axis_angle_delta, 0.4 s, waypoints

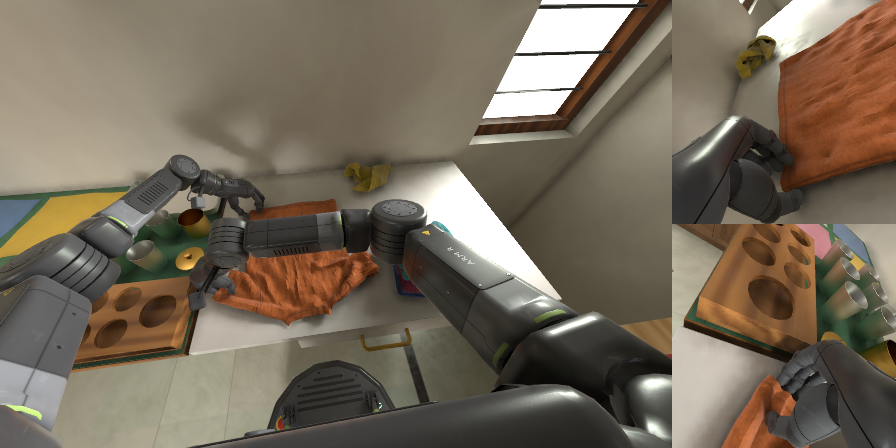R 357 234 847, -3 -8 -100, 30 95 -9, 30, tips 15 25 124, 21 71 125, 4 70 125, -12 71 121, -28 73 110. L 618 187 848, 3 -10 -99, -31 94 -10, 27, tips 15 -24 125, 21 -66 126, 4 -67 125, -13 -66 122, -28 -69 109. Base. Head -8 48. Camera 88 -8 1382, 63 -10 -77, -14 -99 1

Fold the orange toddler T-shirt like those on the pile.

right position: 0.0 -0.4 -0.1; rotation: -0.99 0.16 0.00 2.1; gripper: 1.8; thumb: 0.0 0.6 0.0; index: 0.0 -0.6 0.0; middle: 0.0 -0.8 0.0; ring: 0.0 -0.8 0.0; little: 0.0 -0.8 0.0
left position: 0.1 -0.4 -0.2; rotation: -0.98 -0.18 0.00 2.2; gripper: 1.0; thumb: 0.0 -1.0 0.0; index: 0.0 1.0 0.0; middle: 0.0 0.8 0.0; ring: 0.0 1.0 -0.1; little: 0.0 0.8 0.0
base: 0.0 0.0 0.0
